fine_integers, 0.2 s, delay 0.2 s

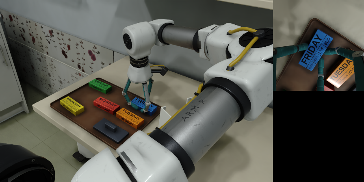R 629 -31 820, 15 -2 -99, -98 9 -16, 34, tips 0 -34 199, 12 14 197, -12 14 196. Camera 50 -319 1337, 72 39 -57, 50 -87 4
62925,-3093,82003,-20484,22365,-1777,3396,0,-3389,19900,1178,1380,19654,-1180,1374,19649

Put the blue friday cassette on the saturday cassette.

62567,-3860,87028,-19992,20978,-2492,1934,0,-1348,19482,195,54,19211,-225,78,19218
